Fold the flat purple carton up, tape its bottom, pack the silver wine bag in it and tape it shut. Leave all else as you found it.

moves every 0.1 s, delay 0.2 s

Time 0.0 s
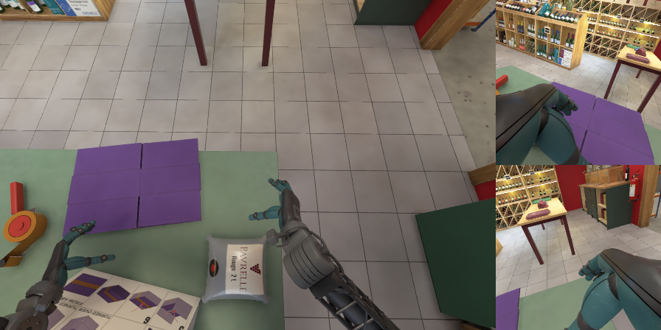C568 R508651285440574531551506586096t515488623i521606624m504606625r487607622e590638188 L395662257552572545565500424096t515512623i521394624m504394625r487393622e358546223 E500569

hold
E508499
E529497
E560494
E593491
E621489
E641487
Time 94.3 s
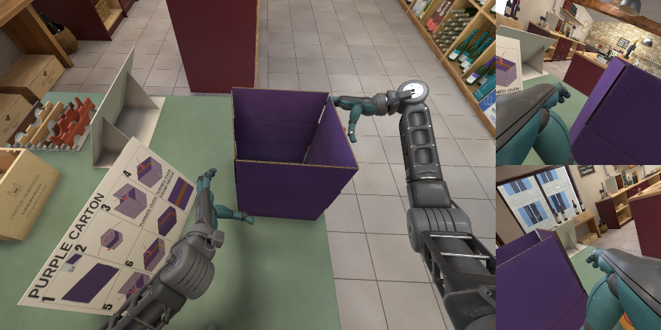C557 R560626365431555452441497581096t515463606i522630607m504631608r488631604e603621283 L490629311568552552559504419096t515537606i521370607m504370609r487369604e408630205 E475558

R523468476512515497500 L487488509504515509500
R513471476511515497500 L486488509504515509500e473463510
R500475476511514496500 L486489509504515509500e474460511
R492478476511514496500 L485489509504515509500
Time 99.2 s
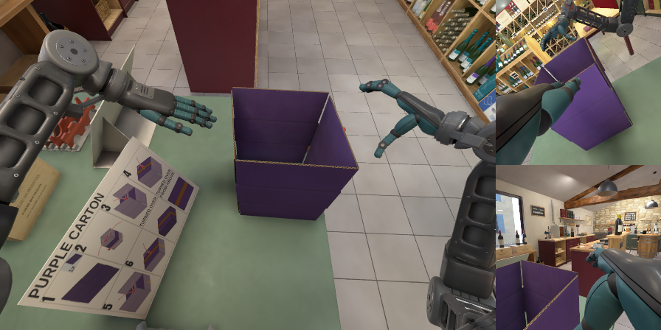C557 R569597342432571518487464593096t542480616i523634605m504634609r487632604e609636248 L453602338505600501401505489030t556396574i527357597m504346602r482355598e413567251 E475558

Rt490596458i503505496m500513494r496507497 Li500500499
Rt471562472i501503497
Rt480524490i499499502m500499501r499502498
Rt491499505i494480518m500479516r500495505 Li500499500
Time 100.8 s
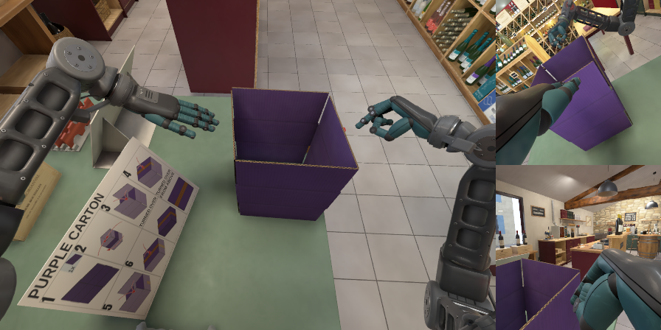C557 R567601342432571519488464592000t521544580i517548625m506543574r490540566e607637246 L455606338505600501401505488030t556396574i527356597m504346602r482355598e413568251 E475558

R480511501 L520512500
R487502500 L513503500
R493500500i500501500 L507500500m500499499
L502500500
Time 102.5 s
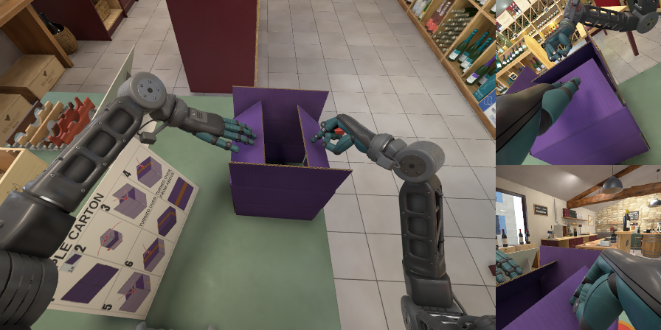C557 R541616342431570518487464592000t521544580i517547624m506543574r490540566e594644240 L480622338511599502401511488029t556396574i527356597m505347601r482355598e420580254 E475558

R492522512 L510530493501500492500m500499499
R495520517 L510526490501501493500
R498515518 L514520488501501494500i500499499m501502503
R499511518 L520513488501500496500m502502504
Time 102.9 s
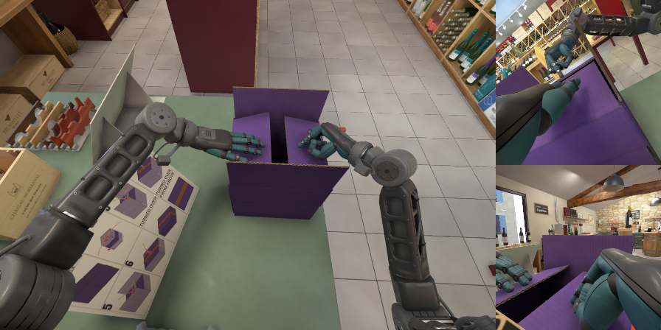C557 R536624345431570518487464592000t521544580i517548625m506543574r490540566e592645239 L485633336522597503403523487031t556396574i527356597m504344598r482355598e419587252 E475558

R500509517 L526508488500500497500i501500499
R500507515 L529506488500501497500i501501501
R499505511 L530507490500501498500i501502502m502503505
R499504507 L529509493500501499500i501501500m500501501e510504503
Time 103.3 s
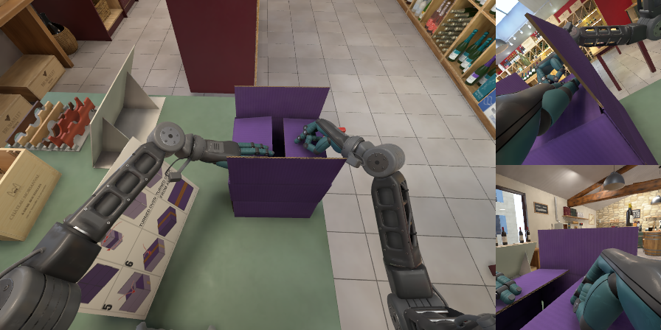C557 R536628352431570517486464592000t521544580i517548625m506543574r490540566e591645244 L493638332531595505406531487032t556396574i526355595m504344598r482354596e418594249 E475558

R499504504i500503501 L527509496500501499500i501502501m499500500
L524509497501501498500t504501500i501500499m499499498
R499504501 L520509497t505502501m499498498
Ri499501500 L514508498501500500500i500498496
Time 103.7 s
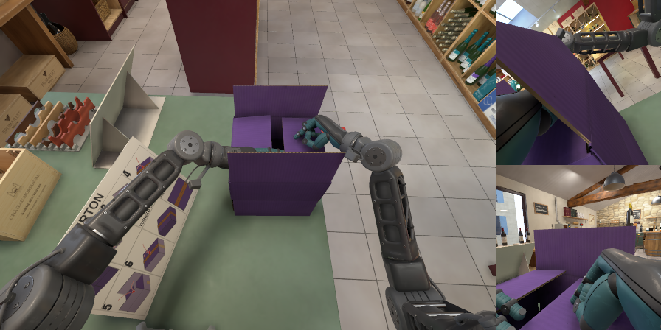C557 R536628356431570517486464592000t521544580i517549625m506543574r490540566e591644247 L505640329535593504407536488026t552394573i527358599m505348604r482355597e422597250 E475558

L509506498t504502502i500498496m500499497
Lt504503501i500497495m500499498
R499503500500502499500i499502500 Lt505503501i500496493m500500499
Li500496492
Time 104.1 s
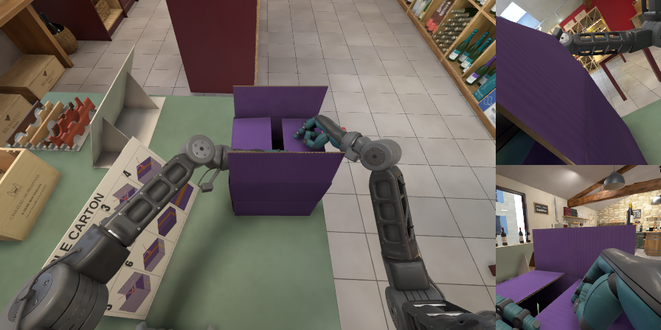C557 R536629356431570517486464592000t521544580i517551625m506543574r490540566e591644247 L512642329538592505408538488028t554395574i527358599m504347603r482355597e426599250 E475558

Li500495492
Ri500497499 Lt502502501i500497496
R500498501499502498500 Li500502503
R500490502497503498500i500496499 Lt505503501m500501501
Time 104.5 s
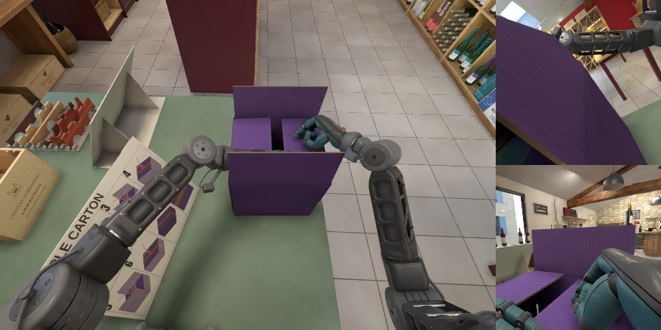C557 R536629356430570518487464592000t521544580i517551625m506543574r490540566e591644247 L512642329538593504408538488031t555396574i527354592m504346601r482355597e426599250 E475558

R500476503494505497500
R500461506491507496500i500499500 Lt508503500
R501452509489507496500 Li500501501m500502502
R501449513487507495500e498476559 Lm500502503
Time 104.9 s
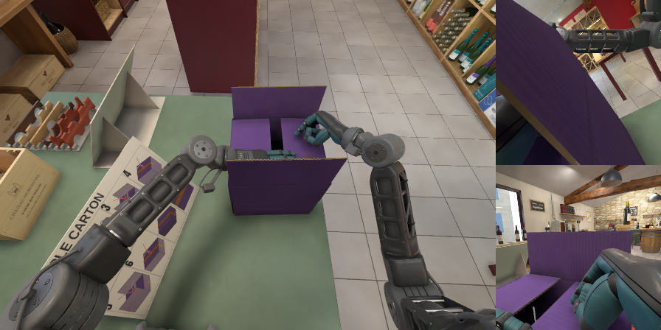C557 R536622357433572516490469595000t521544580i517548624m506543574r490540566e591642255 L512642329538593505408538488032t557397575i527356596m505346601r483354597e426599250 E475558

R498453520486506494500 Lt502501500
R495459530486506494500 Li499501502m499502503
R493471537488505495500 Lr499502502
R490484541491503496500 Lt498499501
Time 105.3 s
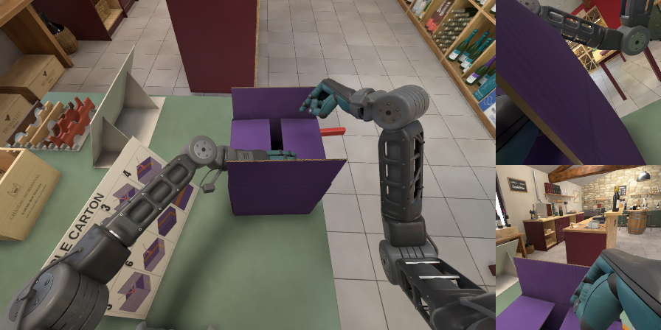C557 R536603362439578509497486599000t521544580i517548624m506543574r490540566e590634275 L512642329538593505408538488032t559398574i527356596m505346601r483354597e426599250 E475558

R489503536495501498500 Lt497499501i499501501
R491519526 Li499500500m499502503
R494529509500500500500 Lm499502503
R497530492 Li500501501m499502502
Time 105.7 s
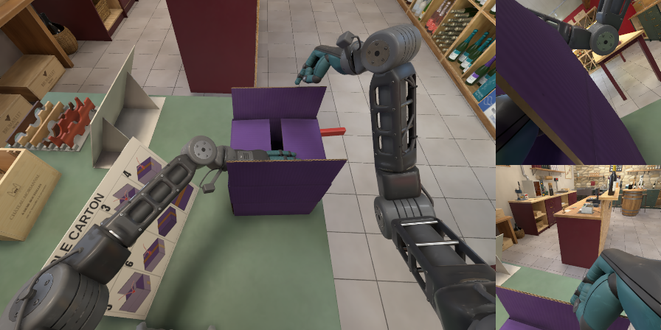C557 R532596378444583500501500600000t521544580i517548624m506543574r490540566e585619293 L512642329538592505408538489031t558397574i526356597m504346601r482355597e426599250 E475558

R499523480 Lt498499500m500505505
R500517472 Li501501501m500502502
R499521468 Lt498499500r501500500
R498527467 L498504498499500501500t499500501r501499499
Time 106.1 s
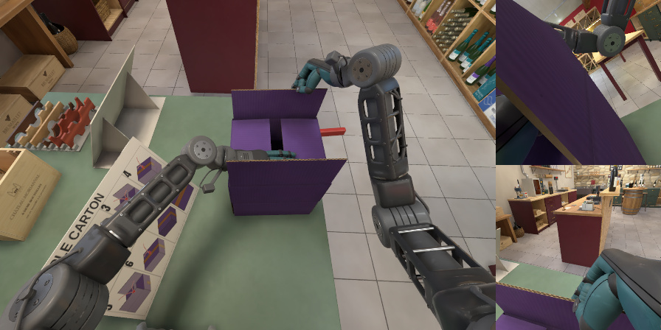C557 R531606376444583501501499600000t522544580i517548624m506543574r490541566e587626286 L512642329538592505408538489029t557397574i526357597m504348605r482356598e426599250 E475558

R497532470i500501500r500499501 L497503498t500500501m500500498
R497535476t499502499i501497499 L494502498i500500499m502499498r500499499
R497532483t499503498i501496499 L484497497500501503500t501501500m502499498
R497522490t499503498i500497499 L471491499500501505500m502500497
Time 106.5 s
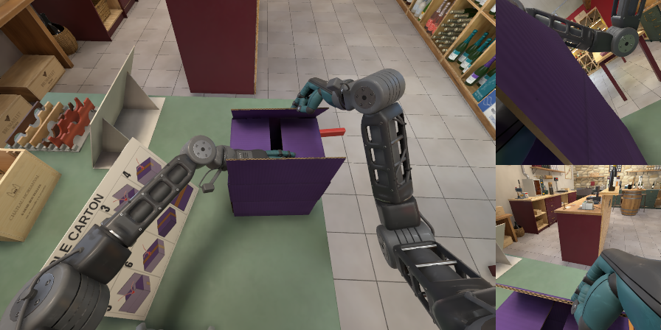C557 R531611365444583502502499600000t522542582i517552626m506543574r490540566e589632278 L512642329538592505408539488028t554395575i527357597m502349605r483356598e426599250 E475558

R498513495t500501500i499500500 L459485502500500505500t501500500m500499497e477483496
Ri500498499 L452482501500500505500m500499497
Ri499500500 L448483498500500504500m500498498
Rt500499500i499500500 L447485496
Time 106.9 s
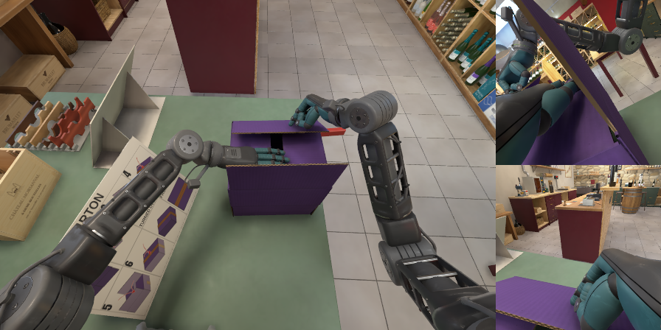C557 R531620361444583501502499600000t521545580i517546624m506543574r490540567e591636271 L498637329533594505406533489029t556396575i527357596m505348603r482355597e417594248 E475558

L446488495499500501500m499500501e476492488
Ri499500500 L445489495m499500500e477490487
R499504498499499500500i500501500 L446490494
R499505498 L448490493
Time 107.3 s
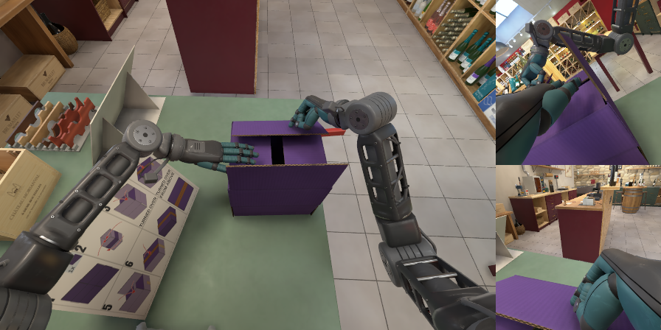C557 R531620361444583501501499600000t521544580i517546624m506543574r490540567e591636271 L478632328530595505405530489030t556396575i527357596m505347602r482355597e408591244 E475558

R499507499499496499500i500499500 L458491486499499500500
R499510499498492499500i500499500 L470491476499497501500
R499513500497488499500 L484493466500495502500e468496465
R499515500496486499500 L494494459500493501500e467495459
